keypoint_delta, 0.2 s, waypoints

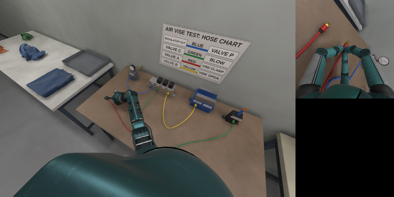R -256 659 545, -47 46 75, 61 -44 65, 5, tips 0 -13 152, 7 4 151, -10 6 152. Base. Camera 711, 0 80 60, 100 0 0

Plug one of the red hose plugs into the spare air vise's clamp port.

R500493492536487529535490517t500503498i499499500m505497498 B500500500
